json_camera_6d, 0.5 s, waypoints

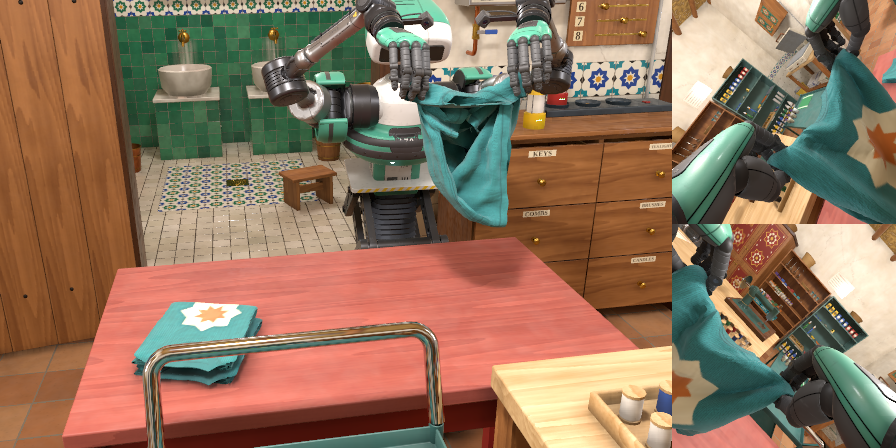R 142 -236 1197, 5 100 -2, 38 -4 -93, 0, tips 17 43 122, 22 59 126, 3 57 125, -12 52 122, -28 54 109. L 345 -250 1215, 6 100 -1, 45 -1 89, 0, tips 15 -48 120, 24 -61 126, 5 -51 122, -13 -52 122, -27 -54 109. Base. Camera 644, -1 -93 -36
{"right": {"position": [0.142, -0.236, 1.197], "rotation": [0.924, -0.044, 0.379, 0.378, -0.038, -0.925], "gripper": 0.000, "thumb": [0.017, 0.043, 0.122], "index": [0.022, 0.059, 0.126], "middle": [0.003, 0.057, 0.125], "ring": [-0.012, 0.052, 0.122], "little": [-0.028, 0.054, 0.109]}, "left": {"position": [0.345, -0.250, 1.215], "rotation": [-0.891, 0.059, 0.451, 0.451, -0.013, 0.893], "gripper": 0.000, "thumb": [0.015, -0.048, 0.120], "index": [0.024, -0.061, 0.126], "middle": [0.005, -0.051, 0.122], "ring": [-0.013, -0.052, 0.122], "little": [-0.027, -0.054, 0.109]}, "base": [0.000, 0.000, 0.000]}

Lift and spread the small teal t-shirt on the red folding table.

{"right": {"position": [0.142, -0.236, 1.197], "rotation": [0.925, -0.047, 0.376, 0.375, -0.028, -0.926], "gripper": 0.000, "thumb": [0.019, 0.066, 0.110], "index": [0.020, 0.042, 0.119], "middle": [0.004, 0.049, 0.121], "ring": [-0.012, 0.053, 0.122], "little": [-0.028, 0.054, 0.109]}, "left": {"position": [0.346, -0.250, 1.215], "rotation": [-0.888, 0.050, 0.456, 0.456, -0.023, 0.890], "gripper": 0.000, "thumb": [0.019, -0.067, 0.111], "index": [0.020, -0.040, 0.118], "middle": [0.005, -0.049, 0.122], "ring": [-0.013, -0.053, 0.122], "little": [-0.027, -0.054, 0.109]}, "base": [0.000, 0.000, 0.001]}
